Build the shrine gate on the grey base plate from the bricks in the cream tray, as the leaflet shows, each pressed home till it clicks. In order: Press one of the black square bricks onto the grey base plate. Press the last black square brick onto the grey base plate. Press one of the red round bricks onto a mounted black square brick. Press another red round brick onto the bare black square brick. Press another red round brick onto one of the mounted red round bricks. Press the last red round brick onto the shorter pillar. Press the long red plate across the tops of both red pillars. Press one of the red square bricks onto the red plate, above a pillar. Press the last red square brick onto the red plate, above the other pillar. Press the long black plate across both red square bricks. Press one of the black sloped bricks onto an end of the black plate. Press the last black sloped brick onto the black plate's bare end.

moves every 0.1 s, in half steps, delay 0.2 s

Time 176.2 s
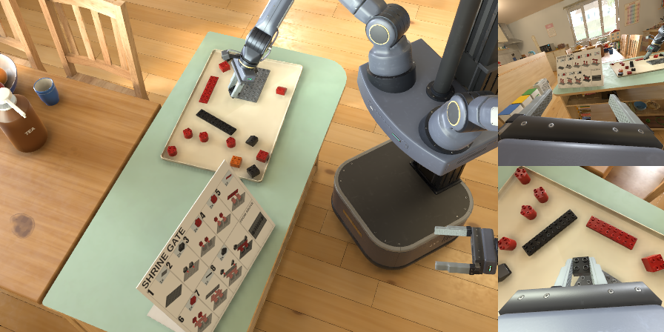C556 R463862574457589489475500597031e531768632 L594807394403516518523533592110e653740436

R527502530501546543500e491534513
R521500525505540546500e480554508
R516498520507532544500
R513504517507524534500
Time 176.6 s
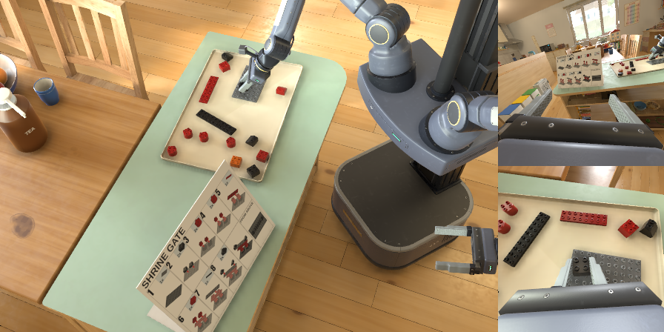C556 R470863581444582506508499600031e532769633 L594807394403516518523533592110e653740436

R512514513505518524500
R509514508503510513500
R504506503501504504500
hold
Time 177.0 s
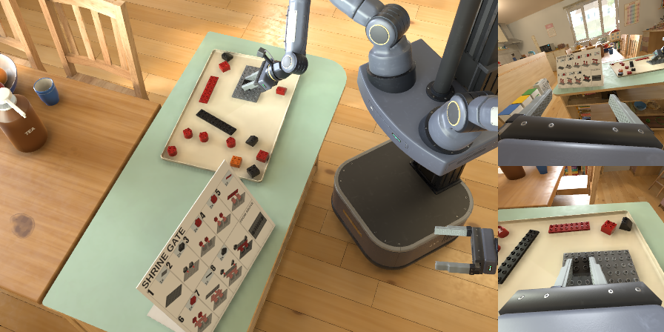C556 R474864585425562525531500595031e526782633 L594807394403516518523533592110e652740436

hold
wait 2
R499500504
hold
hold
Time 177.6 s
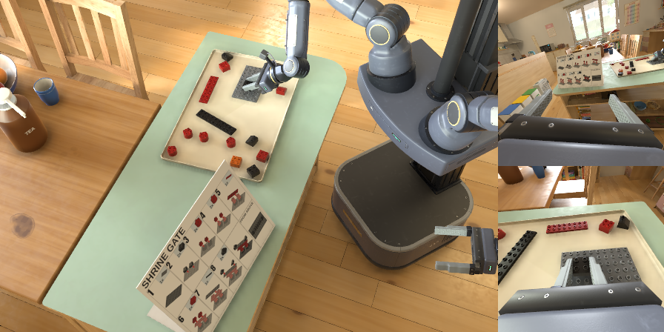C556 R474865585425560526533500594031e525784632 L594807394403516518523533592110e653740436

R502504500
R502508500
R502508500
hold
